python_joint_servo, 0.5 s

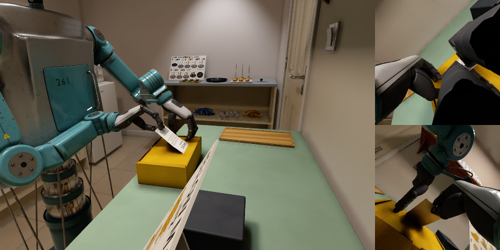R joints 23 10 -81 106 -79 -85 80, 411 18 931, 87 -5 -50, 50 0 87, 0, tips 15 42 123, 21 52 125, 4 52 125. L joints 38 22 -52 115 9 -92 54, 470 83 874, 2 -1 -100, -100 4 -2, 27, tips 14 -25 124, 21 -65 124, 4 -68 124. Torso joints 313. Base. Camera 639 -614 1162, -20 93 -32, 98 20 -3
right.servo_j([0.404, 0.170, -1.419, 1.856, -1.375, -1.488, 1.401])
right.gripper.move(0.000)
right.move_thumb(0.015, 0.042, 0.123)
right.move_index(0.021, 0.052, 0.125)
right.move_middle(0.004, 0.052, 0.125)
left.servo_j([0.669, 0.383, -0.907, 2.011, 0.157, -1.604, 0.939])
left.gripper.move(0.027)
left.move_thumb(0.014, -0.025, 0.124)
left.move_index(0.021, -0.065, 0.124)
left.move_middle(0.004, -0.068, 0.124)
torso.move(0.313)
base.move(0.000, 0.000, 0.000)

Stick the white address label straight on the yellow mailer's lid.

right.servo_j([0.413, 0.166, -1.402, 1.873, -1.357, -1.478, 1.375])
right.move_thumb(0.017, 0.055, 0.118)
right.move_index(0.020, 0.042, 0.122)
right.move_middle(0.005, 0.048, 0.122)
left.servo_j([0.662, 0.385, -0.909, 2.004, 0.154, -1.592, 0.940])
left.move_thumb(0.015, -0.025, 0.124)
left.move_index(0.021, -0.068, 0.125)
left.move_middle(0.004, -0.068, 0.125)
